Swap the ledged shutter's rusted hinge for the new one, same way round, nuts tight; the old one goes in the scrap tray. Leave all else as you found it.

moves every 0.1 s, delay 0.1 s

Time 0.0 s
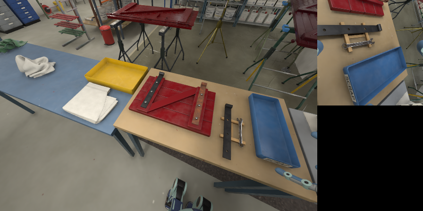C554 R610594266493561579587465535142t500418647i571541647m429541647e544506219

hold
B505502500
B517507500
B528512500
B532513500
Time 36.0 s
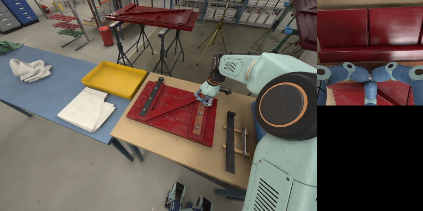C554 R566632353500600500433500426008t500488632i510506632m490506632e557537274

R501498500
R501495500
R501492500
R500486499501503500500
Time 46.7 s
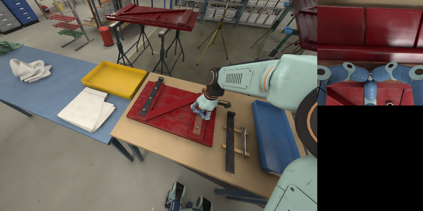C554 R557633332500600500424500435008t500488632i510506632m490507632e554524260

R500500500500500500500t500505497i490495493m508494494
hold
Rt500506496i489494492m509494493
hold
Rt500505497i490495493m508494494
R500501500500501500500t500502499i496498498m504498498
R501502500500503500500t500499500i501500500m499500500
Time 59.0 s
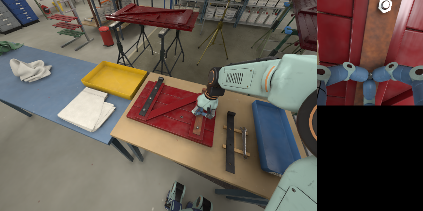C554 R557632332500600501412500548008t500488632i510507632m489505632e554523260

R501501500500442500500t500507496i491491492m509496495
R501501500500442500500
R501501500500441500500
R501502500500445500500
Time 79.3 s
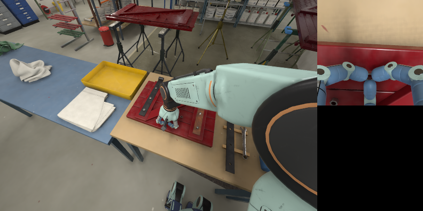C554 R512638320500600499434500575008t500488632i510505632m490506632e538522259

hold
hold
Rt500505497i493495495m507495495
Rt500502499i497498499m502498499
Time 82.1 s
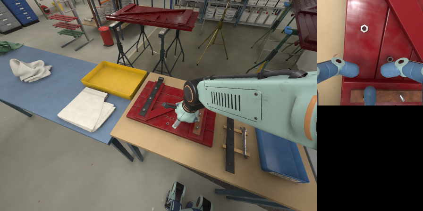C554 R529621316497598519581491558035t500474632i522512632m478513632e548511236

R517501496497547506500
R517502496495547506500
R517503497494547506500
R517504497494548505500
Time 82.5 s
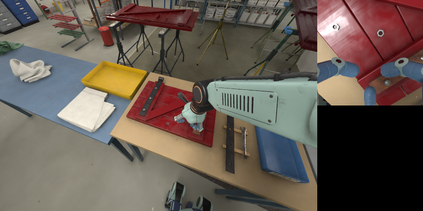C554 R535622314498599515600502499035t500474632i522512632m478513632e549510235

R517505497494548504500
R516505497494547503500
R517504496494548502500
R516504496494545501500
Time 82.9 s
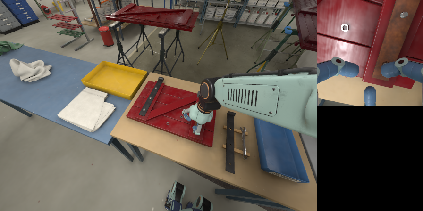C554 R543624313500600507573505432035t500474632i522512632m478513632e550512238

R514504497495539501500
R510506498496528500500
R505508499498515500500
R502506499499507500500
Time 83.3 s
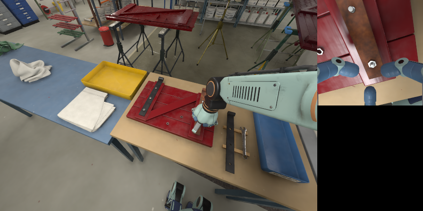C554 R548627311499600500529500404035t500474632i522512632m478513632e551513242

hold
R500500500
hold
R500501501t500506500i496498500m504498500
R500505500500500499500
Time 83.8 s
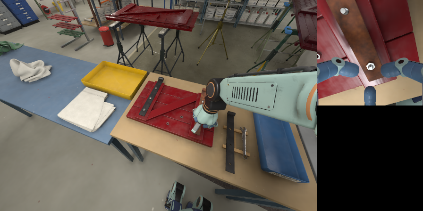C554 R549627311499600500527500404033t500476632i521512632m479512632e551513243

R501510500500501499500t500505500m504498500
R501512500t500503500i496498500m504498500
R501512500500501500500t500502500m504498500
R500509500t500503500i496498500m504497500
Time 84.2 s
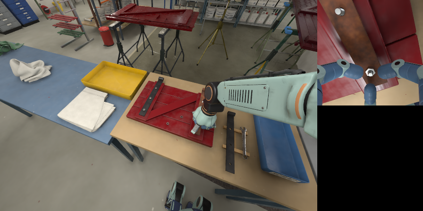C554 R549632311500600500526500403023t500481632i517510632m483510632e551514245

R500506500t500503500i496498500m504497500
Rt500504500i496498500m504497500
Rt500504500i496498500m504498500
Rt500504500i496498500m504498500
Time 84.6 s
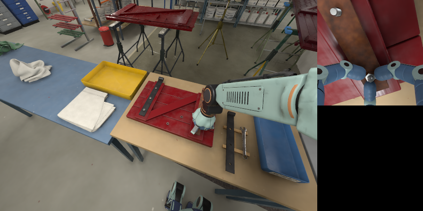C554 R549634311500600500526500403012t500486632i512507632m488507633e551515247

Rt500504500i496497500m500501500
R500500500500498500500t500502500i501500500
R500500500500495500500t500502498i496498497m505497497
R500501499500483500500t500504496i493496494m509495494
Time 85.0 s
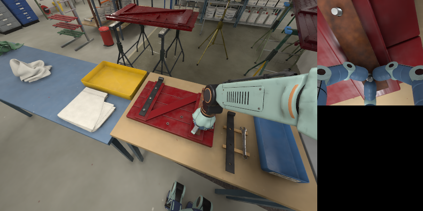C554 R549634311500600500528500404010t500488633i511507633m488507633e551515246

R500501499500469500500m509495494
R500500500500455500500m507496495
R500500500500446501500t500505497i492497495
R500500500500442501500i492496495m508495495
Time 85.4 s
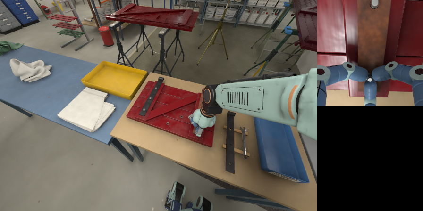C554 R549634311501600500574499432008t500488632i511506632m490506632e551515246

R500500500500442501500t500506496i491496494m508494494
R500500500500440501500i490496494m509494494
R500500500500440501500t500507496i489495493m509494493
R500501500500442500500
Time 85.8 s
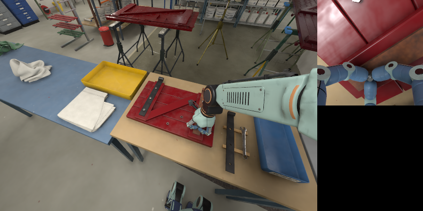C554 R549634311500600500597500526008t500488632i511506632m490506632e551515246

R500501500500442500500
R500501500500441501500
R500501500499441501500
R500501500499441500500
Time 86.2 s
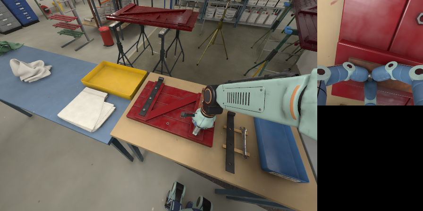C554 R549634311500600500540500591008t500488632i511506632m490506632e551515246

R500501500500441500500
R500501500500441501500
R500501500500442501500
R500501500500441500500
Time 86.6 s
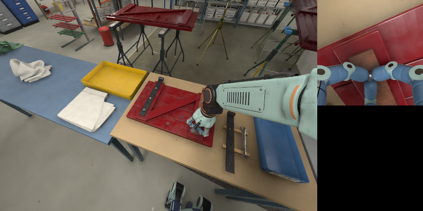C554 R549634311500600500464500593008t500488632i511506632m490506632e551515246

R500501500500441500500
R500501500499441500500i489496492m509492493
R500501500499441500500
R500501500500440501500
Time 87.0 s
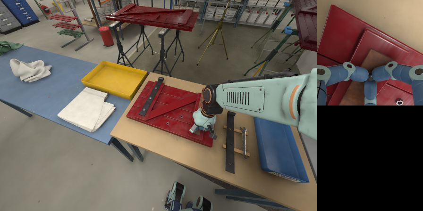C554 R549633311501600500404501529008t500488632i511506632m490506632e551515246

R500501500500441501500
R500501500500442500500
R500501500500446500500
R500501500500466500500
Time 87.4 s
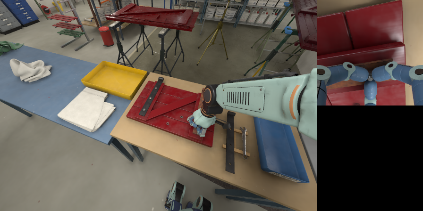C554 R549633311501600500417501445008t500488632i511506632m490506632e551515246

R500502500500488500500
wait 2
R500500500500500500500
hold
Ri488497492m508492493
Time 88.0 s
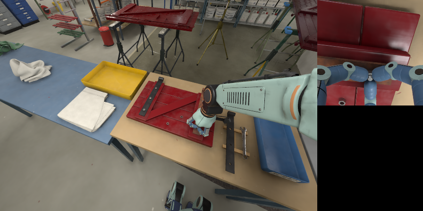C554 R549633311501600501430501429008t500488632i511506632m490506632e551515246

hold
Rt500506496i490497493m507493494
R500501500500501500500t500502499i496499498m503497498
R500502500500503500500t500499500i501500500m500501500
R500502500500515500500t500497500i503501500m498502500
R500502500499529500500t500495500i505502500m496503500
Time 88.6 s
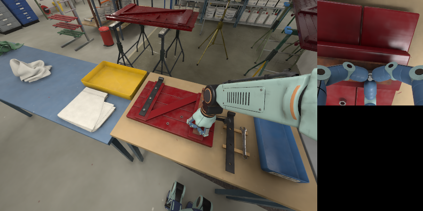C554 R549633311501600501428501430008t500488632i510506632m490506632e551515246

R500501500500543500500m496502500
R500500500500553499500i502502500m497501500
R500500500500557499500
R500500500500559500500
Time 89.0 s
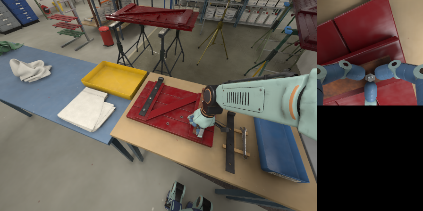C554 R549634311501600500401501483018t500483632i515508632m486509632e551515246

R500500500500560500500t500499501i501500501
R500500500500559499500
R500500500500559499500m499500500
R500500500500559500500
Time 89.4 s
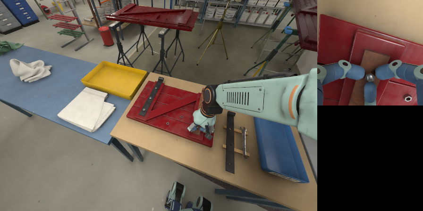C554 R549634311501600500434501575019t500482633i515508633m485509632e551515246

R500500500500558500500
R500500500500560499500
R500500500500559499500
R500500500501558500500
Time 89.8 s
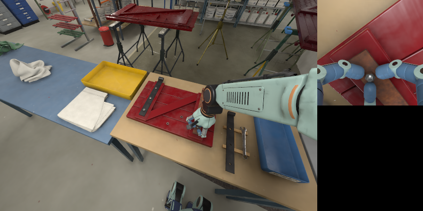C554 R549634311501600500518500598020t500482633i516508633m485509632e551515246

R500500500501558500500
R500500500500559499500
R500500500500559499500
R500500500500559500500
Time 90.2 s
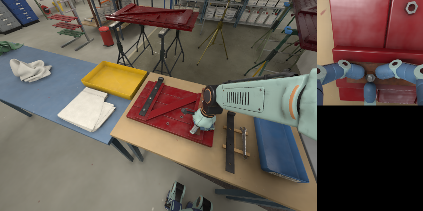C554 R549634311501600500582499557020t500482633i516508633m485509632e551515246

R500500500500558500500
R500500500500559499500
R500500500500559499500
R500500500500558499500
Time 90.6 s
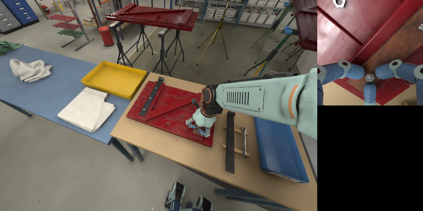C554 R549634311500600500596500472020t500482633i516508633m485509632e551515246

R500500500500559499500
R500500500501557499500
R500500500501538500500
R500500500500516500500
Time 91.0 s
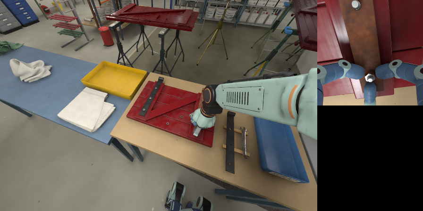C554 R549634311501600500533500405020t500482633i516508633m485509632e551515246

hold
hold
R500500500500499500500t500504500i497499500m503499501
R500500500500495500500t500506500i495498500m504498501
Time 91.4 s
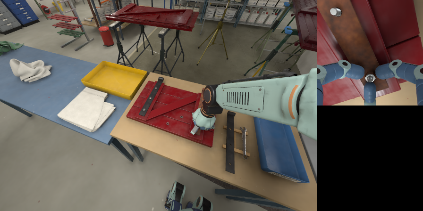C554 R549634311501600500526500403019t500482633i516508633m485509632e551515246

R500500500500483500500m504498500
R500500500500469500500t500505500i495497500m505497500
R500500500500455501500t500500499i498499500m501499500
R500500499500446501500t500503497i496497496m505497496
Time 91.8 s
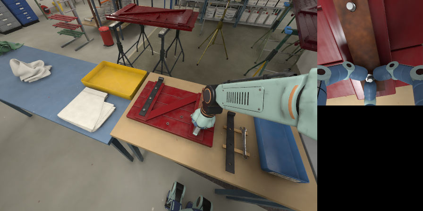C554 R549634311501600500550500413011t500487633i511507633m488507633e551515246

R500500499500442501500t500506495i492495493m509495493
R500500500500441500500t500508494i490494491m511494491
R500500500500440500500m510495493
R500500500500442501500i490495493
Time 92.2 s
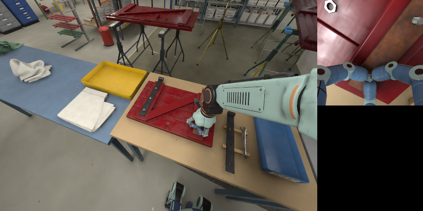C554 R549634311501600500598499482008t500488632i511506632m489506632e551515246

R500500500499441501500t500507496m509494493
R500500500500441500500
R500500500500441501500
R500500500500441501500
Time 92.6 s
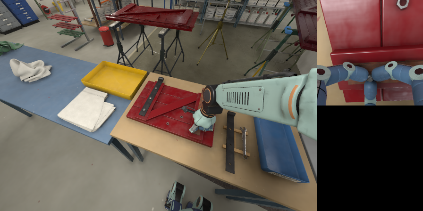C554 R549634311501600500568499573008t500488632i511505632m490506632e551515246

R501500500500441500500
R500500500500442500500
R500500500499441501500
R501500500499441501500
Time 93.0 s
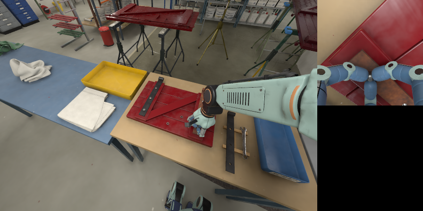C554 R549634311501600501497499600008t500488632i511505632m490506632e551515246

R500500500500441500500
R500500500500441500500
R500500500500441501500
R500500500500441501500
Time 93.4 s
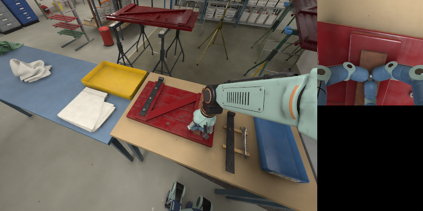C554 R549634311501600500420501560008t500488632i511506632m490507632e551515246

R500500500500442500500
R500500500500442500500
R501500500500441501500
R501500500500445501500
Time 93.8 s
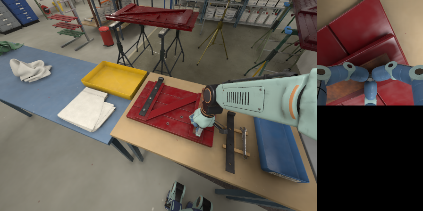C554 R549634311501600500403501474008t500488632i511506632m490507632e551515246

R500500500500466500500m508493493
R500500500500489500500
R501500500500498500500
hold
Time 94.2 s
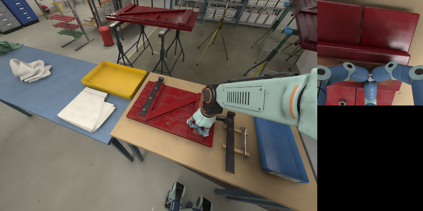C554 R549634311500600500430500429008t500489632i511506632m490507632e551515246

hold
R500500500500502500500t500505497i492496494m506494495
R500500500500505500500t500502499i497499498m502498498
R500500500500517500500t500499500i501501500m499501500
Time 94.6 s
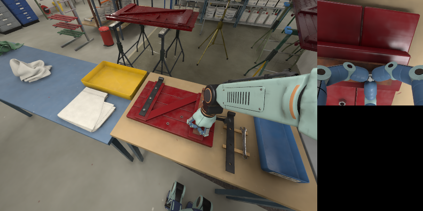C554 R549634311500600500429500429008t500489632i511506632m490507632e551515246

R500500500500531500500t500497500i503502500m497502500
R500500500500545499500t500495500i504502500m496502500
R500500500500554499500
R500500500500559500500
